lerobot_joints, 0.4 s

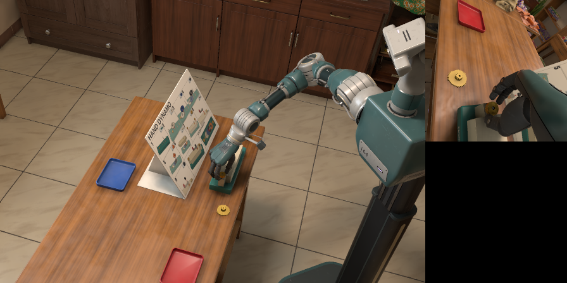R joints -31 63 5 111 55 -36 2, 393 -358 89, 1 -1 -100, 96 27 1, 26, tips 16 26 125, 24 67 125, 6 66 125, -10 42 57, -22 41 52. Torso joints 806. Base. Camera 984 747 1481, -31 -64 -70, -92 39 6
{"j1.pos": -31.0, "j2.pos": 63.1, "j3.pos": 4.9, "j4.pos": 111.0, "j5.pos": 54.6, "j6.pos": -36.5, "j7.pos": 2.4, "grip.pos": 27, "thumb_x.pos": 15.7, "thumb_y.pos": 26.0, "thumb_z.pos": 124.5, "index_x.pos": 23.6, "index_y.pos": 66.8, "index_z.pos": 124.9, "middle_x.pos": 5.6, "middle_y.pos": 66.5, "middle_z.pos": 125.2, "ring_x.pos": -10.0, "ring_y.pos": 42.0, "ring_z.pos": 57.0, "little_x.pos": -22.2, "little_y.pos": 40.9, "little_z.pos": 51.8, "t1.pos": 805.6, "forward.pos": 0.0, "left.pos": 0.0, "turn_left.pos": 0.0}

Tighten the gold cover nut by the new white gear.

{"j1.pos": -31.7, "j2.pos": 62.6, "j3.pos": 5.5, "j4.pos": 111.2, "j5.pos": 54.0, "j6.pos": -36.5, "j7.pos": 3.0, "grip.pos": 21, "thumb_x.pos": 15.4, "thumb_y.pos": 27.7, "thumb_z.pos": 124.3, "index_x.pos": 23.6, "index_y.pos": 62.3, "index_z.pos": 125.2, "middle_x.pos": 6.6, "middle_y.pos": 61.5, "middle_z.pos": 125.2, "ring_x.pos": -10.0, "ring_y.pos": 40.0, "ring_z.pos": 66.0, "little_x.pos": -21.2, "little_y.pos": 38.9, "little_z.pos": 59.8, "t1.pos": 805.6, "forward.pos": 0.0, "left.pos": 0.0, "turn_left.pos": 0.0}
